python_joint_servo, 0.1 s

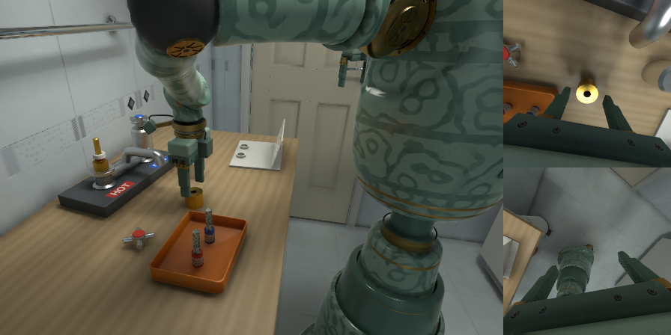R joints 93 54 -88 117 -127 111 -153, 414 -232 203, 0 0 -100, 0 -100 0, 110. L joints 24 93 -51 120 95 -72 91, 296 446 56, 0 0 -100, 62 -78 0, 60. Torso joints 392. Base. Camera -266 698 409, 72 -53 -45, -58 -81 3
right.servo_j([1.617, 0.935, -1.531, 2.037, -2.213, 1.940, -2.671])
right.gripper.move(0.110)
left.servo_j([0.414, 1.616, -0.893, 2.093, 1.654, -1.258, 1.585])
left.gripper.move(0.060)
torso.move(0.392)
base.move(0.000, 0.000, 0.000)

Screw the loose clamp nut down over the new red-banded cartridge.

left.servo_j([0.410, 1.605, -0.896, 2.083, 1.644, -1.253, 1.583])
